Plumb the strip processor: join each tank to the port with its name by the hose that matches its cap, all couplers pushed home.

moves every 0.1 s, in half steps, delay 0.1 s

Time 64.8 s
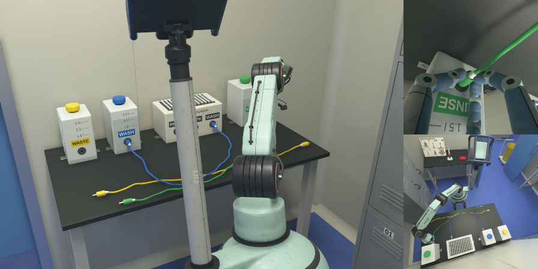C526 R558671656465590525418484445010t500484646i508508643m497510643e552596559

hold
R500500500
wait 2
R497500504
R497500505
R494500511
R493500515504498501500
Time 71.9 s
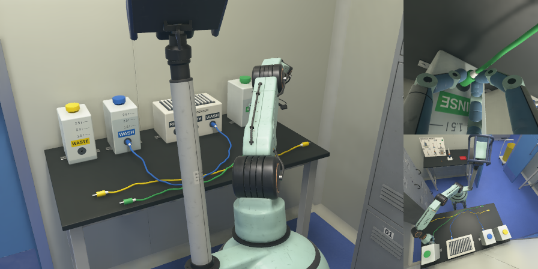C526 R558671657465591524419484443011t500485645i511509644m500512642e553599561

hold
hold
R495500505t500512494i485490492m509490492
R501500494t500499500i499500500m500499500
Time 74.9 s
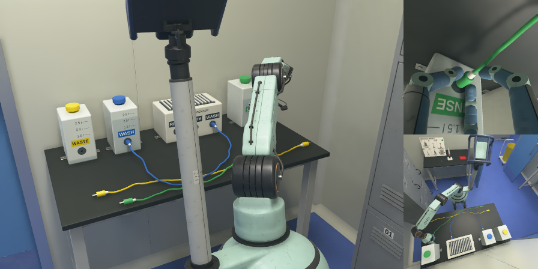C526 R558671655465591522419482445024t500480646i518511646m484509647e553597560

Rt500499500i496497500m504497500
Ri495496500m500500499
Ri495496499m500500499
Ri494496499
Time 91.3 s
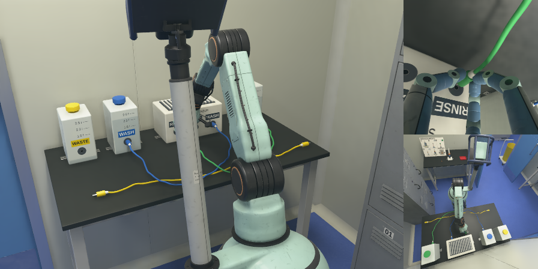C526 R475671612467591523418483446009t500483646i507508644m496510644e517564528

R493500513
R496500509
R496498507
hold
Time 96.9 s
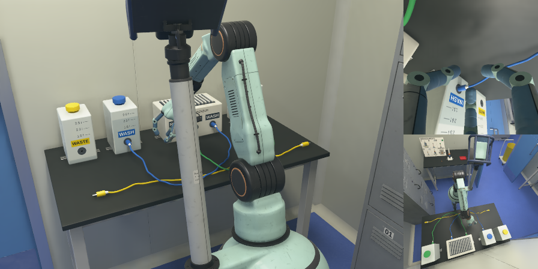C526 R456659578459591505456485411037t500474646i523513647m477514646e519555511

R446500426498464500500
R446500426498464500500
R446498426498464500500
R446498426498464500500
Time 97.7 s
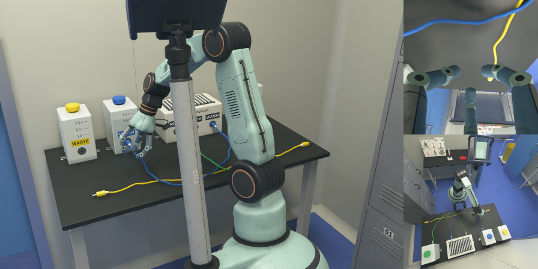C526 R433659546463591483506484401037t500474646i523513647m477513646e514556509

R445502428498466500500
R447508428498466500500
R449514430498468500500
R455518438498472500500
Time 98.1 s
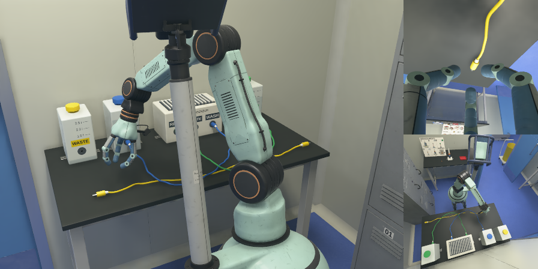C526 R421661530470592474530483406037t500474646i523513647m477513646e506558509

R461518449500478502500
R473516464500484502500
R484510476498490500500
R492504488
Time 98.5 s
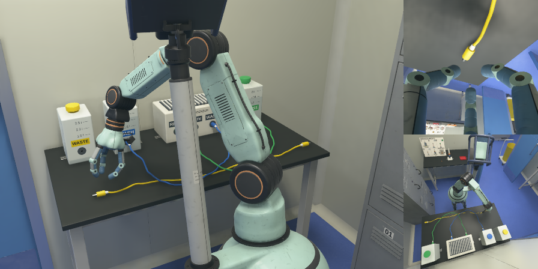C526 R415664521474592470542483411037t500474646i523513647m477513646e500561510

R496502497500498502500
hold
R500500500500500500500
hold
hold
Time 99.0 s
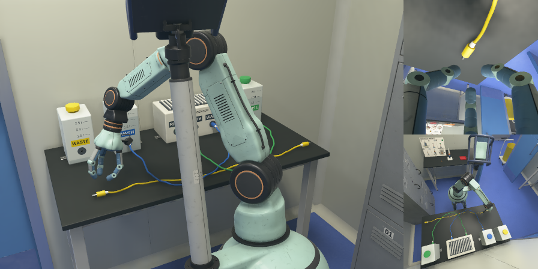C526 R415664520474592470543483411037t500474646i523513647m477513646e500561510

R500508500
R500516500
R500530500
R498544502
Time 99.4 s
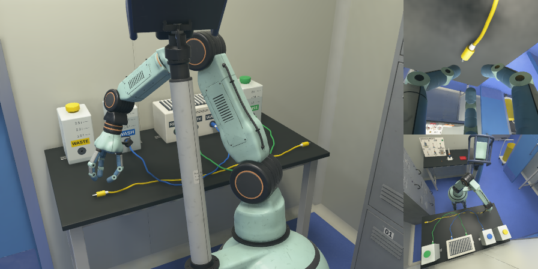C526 R415669520474592470543483411037t500474646i523513647m477513646e498562511

R498548502
R498546500
R500538500500502500500
R500528500
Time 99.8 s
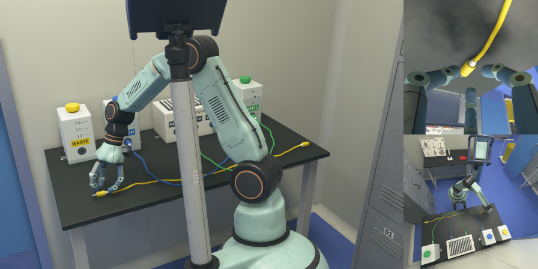C526 R414678520474592470543483411037t500474646i523513647m477513646e494565513

R500518500
R500512500
hold
hold
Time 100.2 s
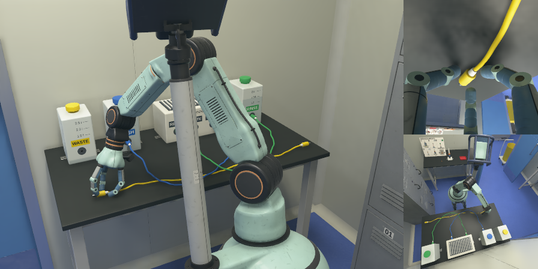C526 R414681520474592470542483411036t500475646i521513646m477513646e492566514

hold
R498504498i502500501
R500506498t500502501i499498501m503498500
Rt500504500i497497500m504498500
Rt500504500m504498500
Rt500504500i497497500m504498500
Rt500504501i498498501m504498500
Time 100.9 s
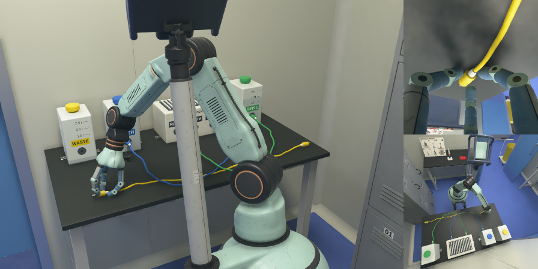C526 R414681520473592470542483411026t500480646i517511646m481511646e492566514

Rt500503501i498498501m504498500
R498506500t500504500i497498500m504497500
Rt500499500i497497500m499500500
R500506498t500502499i498497499m504496498
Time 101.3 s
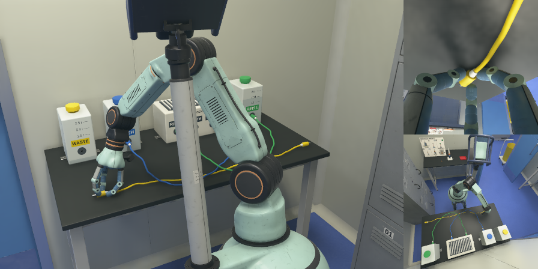C526 R414681521473592470543483411020t500483646i514510646m484511647e492566514

Rt500512494i486490491m516489490
Rt500522488i476485482m527483481
Rt500526485i472482477m529481477
R500506498i477483480m522482481
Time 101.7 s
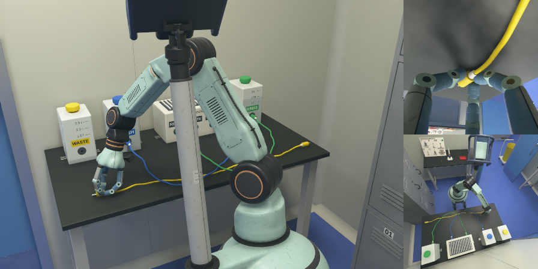C526 R414681521473592470543483411010t500484646i507508643m495510642e492566514

Ri479483482
Rm519482483
hold
hold
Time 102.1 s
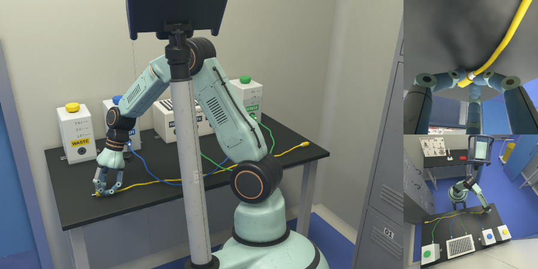C526 R414681521473592470543484411009t500484645i507508643m496510642e492566514

hold
hold
R500500500
R498492502498504498500
R494478507500508500500t500523487i481485484m516483485
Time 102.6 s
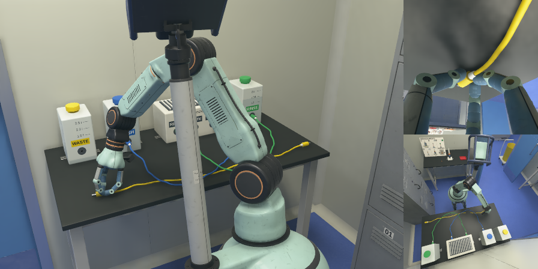C526 R414681521473592470542483411009t500484646i507508643m496510642e493566514

R493466513500512500500t500518491i486488490m511486490
R492462521500518500500
R487464526500522500500
R483470531500530500500
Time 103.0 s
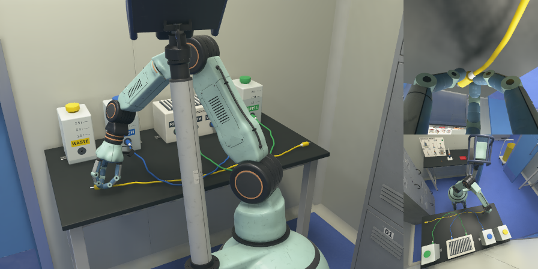C526 R412674524470592473532483407010t500483646i507508643m495510642e496564513

R482476537502534500500
R482478539502536502500
R480480539500538502500
R480480539500538500500
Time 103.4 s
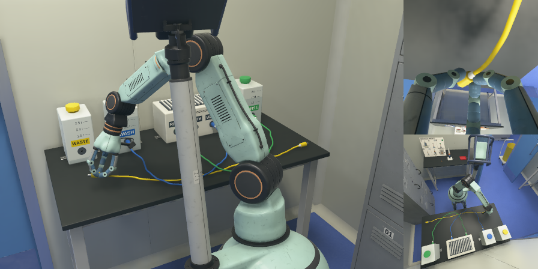C526 R408668533463591482506484402010t500483646i507508643m495510642e498563512

R480480539502536500500
R480482537502536500500
R480484537502538500500
R478492538502538502500
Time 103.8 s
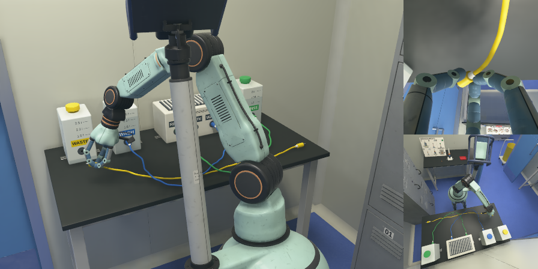C526 R404664542460591494479484404010t500483646i507508643m495510642e497563512

R478500540502536502500
R478510540502536500500
R478518538502538500500
R478522536502538502500
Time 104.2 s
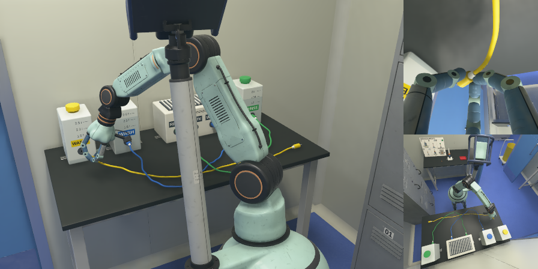C526 R398665552459591508449484415010t500483646i507508643m496510642e493566514

R481522535500538502500t500520489i484487488m513485489
R483520533500538500500t500519490i485488489m511486490
R484520529502536500500
R485518525502534500500
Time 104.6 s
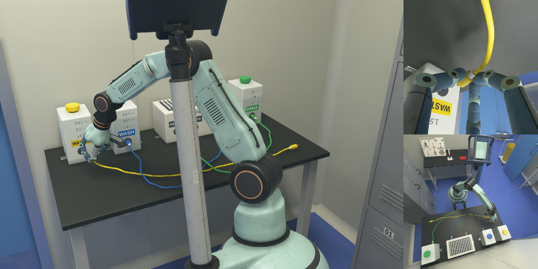C526 R395670559462591517430484430010t500483646i507508643m496510642e488570516

R485512522502528500500
R491510516502520500500
R496506509502514502500
hold
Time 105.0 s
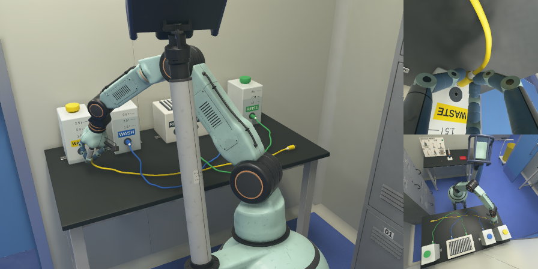C526 R392672563465590525418483445010t500483646i507508643m496510642e484573516

hold
R500500500
hold
R498500502
R493498503
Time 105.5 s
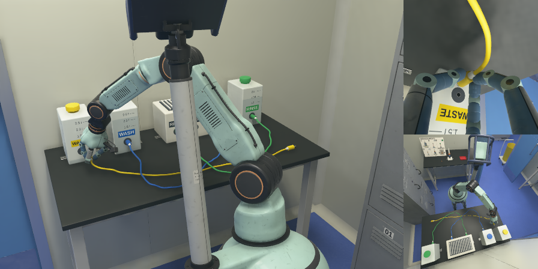C526 R392672563465590526418483445010t500483646i507508643m496510642e484573517

R487496505498502498500
R478494510
R471492512498502500500
R475494513
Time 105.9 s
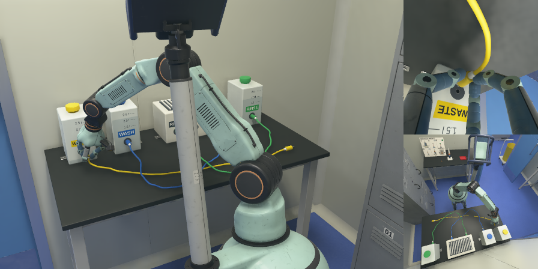C526 R387671566466591525417484447010t500483646i507508643m496510642e481576518

R483496513
R489498512
R491498513
R494500511
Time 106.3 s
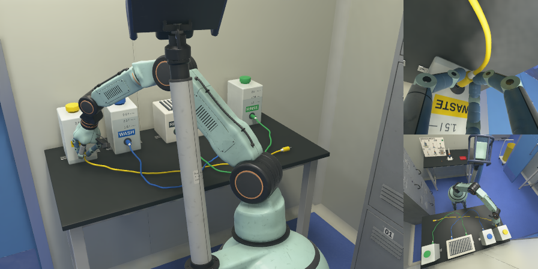C526 R385671568466591525417484447010t500483646i507508643m496510642e479579519

R496500507
hold
Rt500522489i483486487m514485488
Rt500524487i480485484m516483485
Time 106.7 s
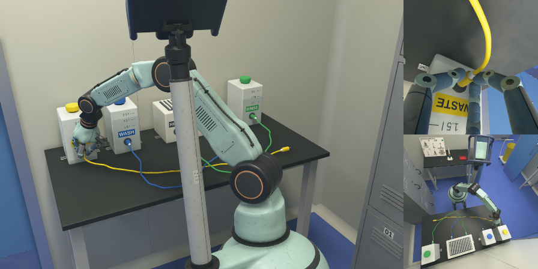C526 R384671569466591525417483447010t500483646i507508643m496510642e478579519

Rt500526485i477483481m519482482
Rt500527484
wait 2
R497500504
R497500505
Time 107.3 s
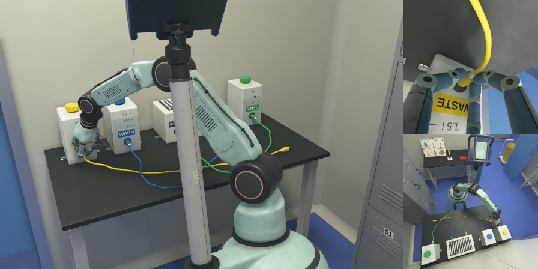C526 R384671569466591525417483447009t500484646i507508643m496510642e478579519

R496502509
R493502513
R491500514
R493498515502500502500
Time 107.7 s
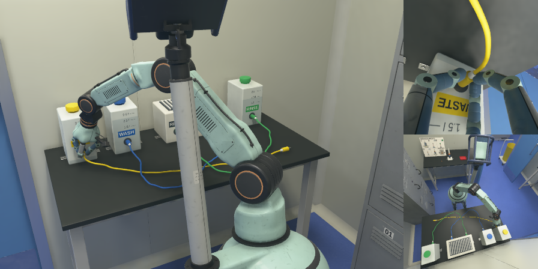C526 R384671570466591525417484447009t500484646i508508643m497510642e478581520

R493500515504500503500
R491500514
R493500513
hold
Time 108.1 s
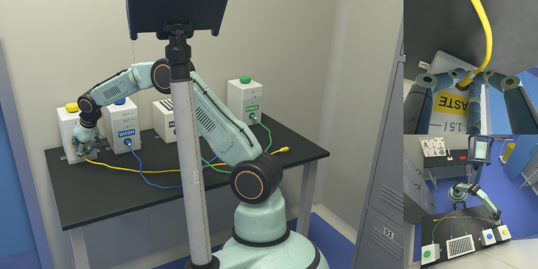C526 R383671571466590526417484447009t500484646i508508643m497510642e477581520

hold
hold
R500498502
R503498495
R503500495502500500500
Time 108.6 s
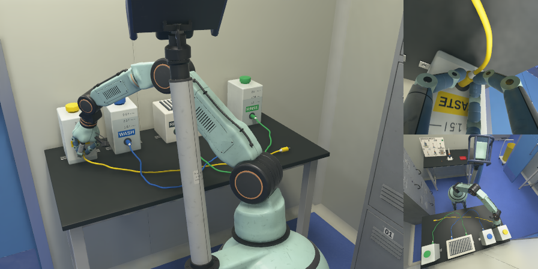C526 R383671571465590526417483447009t500484646i507508643m496510643e478580520

hold
R503498496
hold
R500500500500500500500
hold
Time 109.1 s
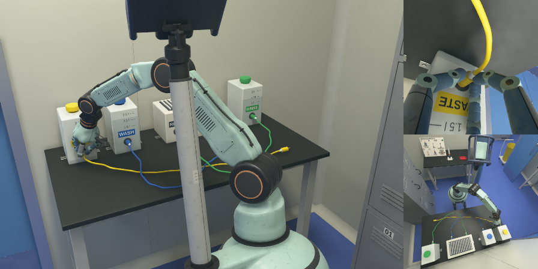C526 R383671571465590527417484447009t500484646i507508643m496510643e478580520

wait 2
Rm519482481
Rt500522488i482486486m515485486
Rt500509495i495494496m502492496
Rt500498500i508501503m490499503
Rt500496500i511502503m487501504
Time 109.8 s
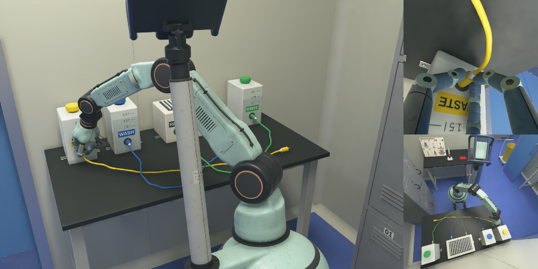C526 R383671571465590527417484447011t500482646i508508644m494510643e478580520

Rt500497500i512503503m488503504
Rt500498500i510502502m489501503
Ri507501502m490500502
R500498502t500498500i504501501m488501502
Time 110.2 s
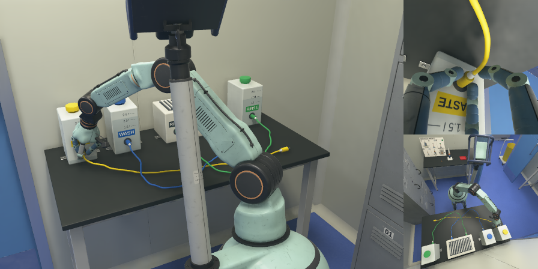C526 R383671571465590527417484446025t500479646i520511647m486511646e478580519

R502494498i500501500m487501502
R506488493t500498500m486502502
R508484491m487501501
R507484493498502500500t500498500i501501499m489502501
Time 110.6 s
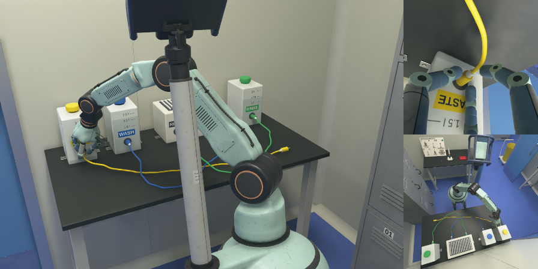C526 R385669569465590527417484446033t500477646i521512647m477512647e479578518

R516478491498504500500
R526470485500506500500t500498500m494502500
R546466487500510500500i501501500m502501500
R565468493498514500500m506500499
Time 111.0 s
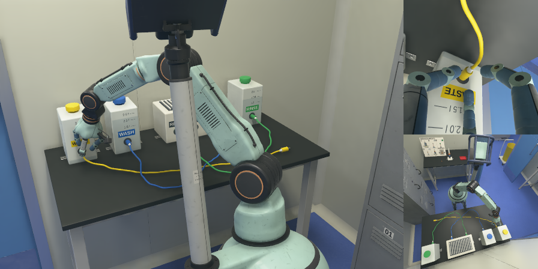C526 R391663567466590528415483451040t500475646i522513646m470514647e485572516

R581476502498518500500m507499499
R594486511500524498500
R603494515498526498500m503499500
R605498517498526500500
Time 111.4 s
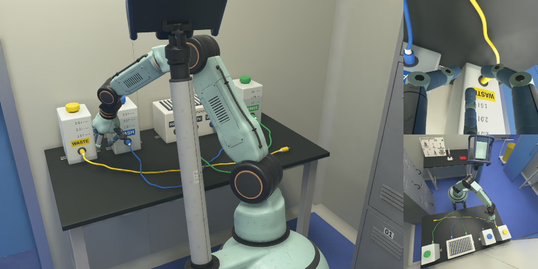C526 R411659568471590533408483466036t500474646i522513646m477513646e499563512

R605500517498528500500m501500500
R605500517498528498500
R607500517498528498500
R605500517500528498500
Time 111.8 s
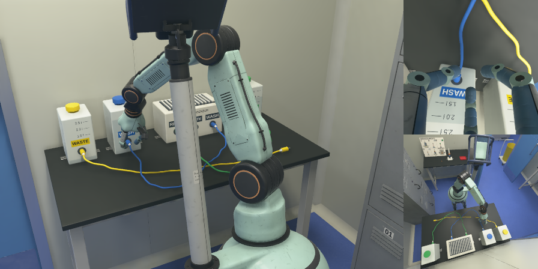C526 R437659573479590537402482488035t500474646i522513646m478513647e511556508

R603500517500526498500
R604500519498526498500
R604500519498528498500
R603500517498528500500
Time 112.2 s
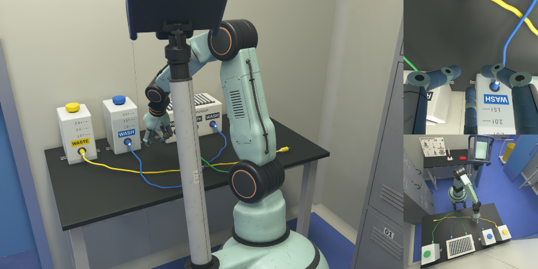C526 R458659576486591540402482506035t500474646i522513646m478513647e521553503

R603500517500528500500
R604500519500526498500
R604500519498526498500
R603500517498528498500
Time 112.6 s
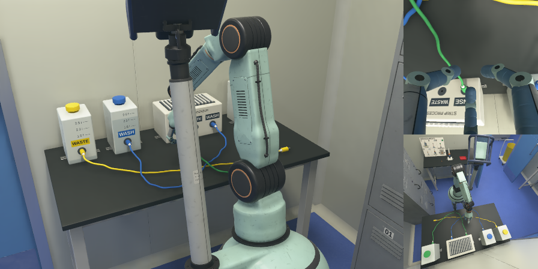C526 R481659580493591541405482525035t500474646i522513646m478513647e527550497

R605500517498528498500
R604500519498528498500
R604500519500528498500
R602500519500526498500
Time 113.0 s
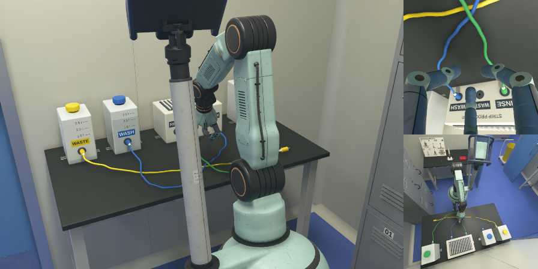C526 R505659584502591541412482545035t500474646i522513646m478513647e529550493

R602500519498526500500
R604498521498528500500
R604498521500528498500
R604500521500528498500
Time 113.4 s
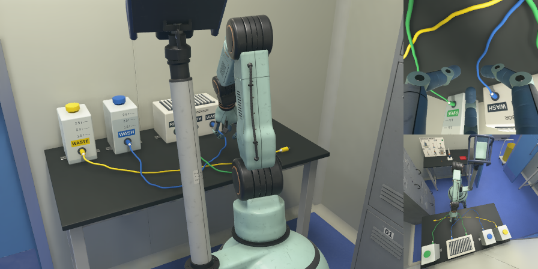C526 R528659588510592539424482562035t500474646i522513646m478513647e527550493

R604500521498526498500
R606500521498526498500
R604500521500528498500
R602502519500528498500
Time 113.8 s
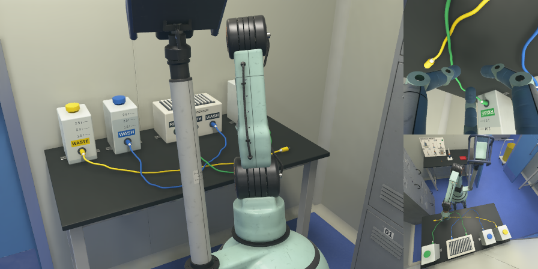C526 R555659592519592535440482578035t500474646i522513646m478513647e527551499

R598508518498524498500
R592516519498522498500
R580520518500520498500
R569522514500516498500
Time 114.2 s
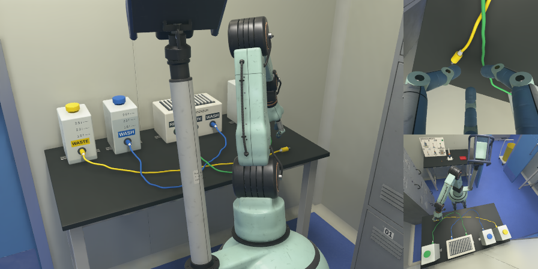C526 R572662595523592531452483586035t500474646i522513646m478513647e531553509

R549518510500512498500
R529512506500508500500
R515506505
hold
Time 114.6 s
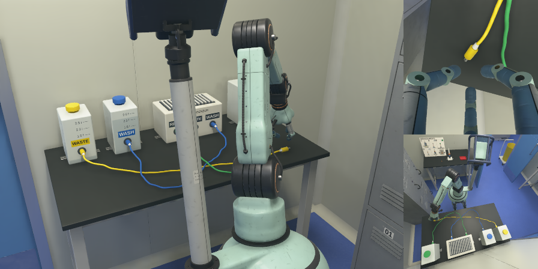C526 R580665597525592529457483589035t500474646i522513646m478513647e534555514

R500500500
hold
hold
R500506500
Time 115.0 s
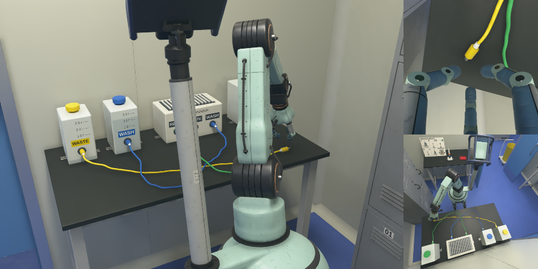C526 R580665597525592530457483589035t500474646i522513646m478513647e534555514

R498516500
R496530501500500498500
R493542503
R493546503
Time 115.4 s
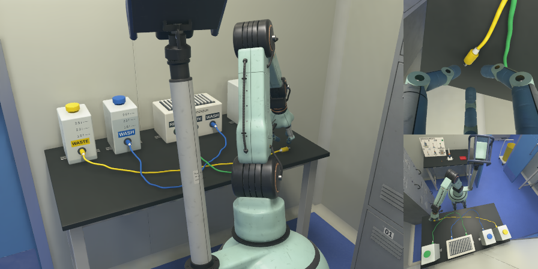C526 R579671597526592530457484589035t500474646i522513646m478513647e534557518

R496544501
R496534499
R498526500
R500518500
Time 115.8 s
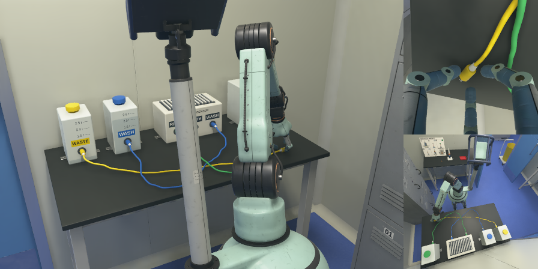C526 R578679597526592530457484589035t500474646i522513646m478513647e536559523

R500512500
R500506500
R500504500500502500500
Ri502500501
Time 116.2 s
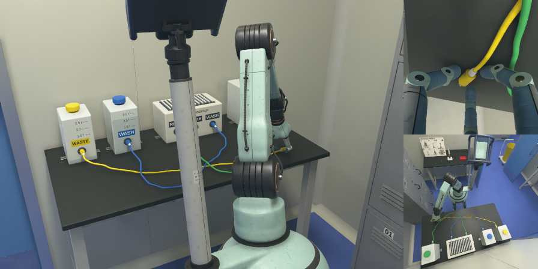C526 R578680597526592530457483589035t500475646i521513646m478513647e536559524

hold
Rt500499501i503500502
hold
R500506498t500502500i500499501m503498500
Rt500505500i497498501m504498500
Rt500505500m504498500
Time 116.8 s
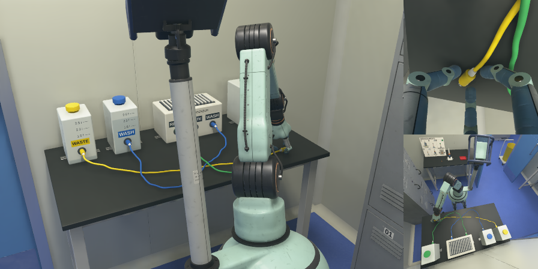C526 R578680597526592530457483589030t500477646i519512646m480512647e536559524

Rt500504500i497497500m504498500
Rt500504500i497497500m504498500
R502506500t500504500i497497500m504497500
Rt500504501m500499500
